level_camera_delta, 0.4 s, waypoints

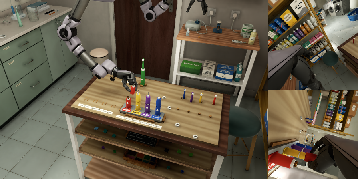R -9 795 1122, 27 38 -88, 96 -12 25, 11, tips 15 28 124, 22 64 125, 5 45 62, -12 43 55, -28 40 51. L 431 492 1632, 0 100 0, -94 0 35, 96, tips 15 12 123, 26 -105 124, 5 -106 125, -16 -106 122, -40 -102 103. Base. Camera 953, 0 58 82, 100 0 0

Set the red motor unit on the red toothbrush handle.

R472505487496490485489t505524492i498476490m500500500r500500500l500500500 L500500500500500500500 B500500500
